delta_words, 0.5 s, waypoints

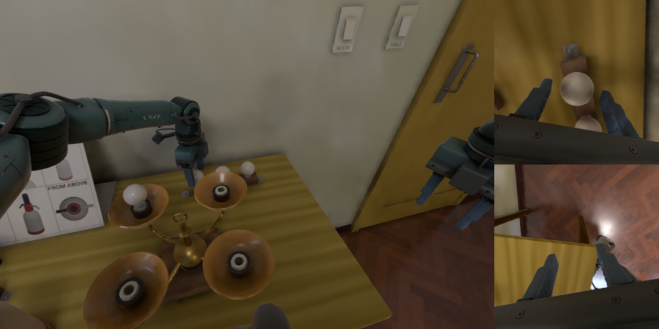R 353 314 257, 0 100 1, 57 1 -82, 54. L -157 452 507, -1 100 0, 19 0 98, 67. Base. Camera 529, 0 63 77, 100 0 0

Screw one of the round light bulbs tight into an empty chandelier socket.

L left 1 down 18 tipleft 1 close 24 B500500500
